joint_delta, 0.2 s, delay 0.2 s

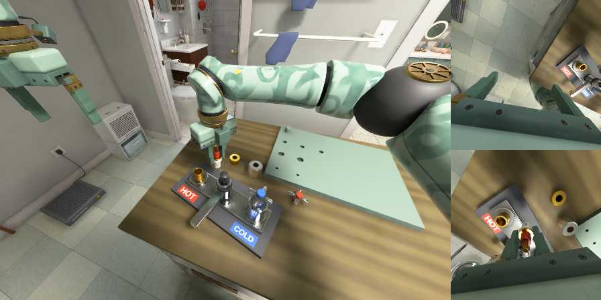R joints 114 0 -98 77 -108 104 1, 488 59 125, 0 -1 -100, 67 -74 1, 29. L joints 150 64 -115 103 164 -134 87, 436 368 272, 0 0 -100, 0 -100 0, 110. Torso joints 262. Base. Camera 181 7 441, 73 6 -69, 8 -100 0

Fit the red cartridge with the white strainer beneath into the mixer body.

R503404503428512499445471 B500500500
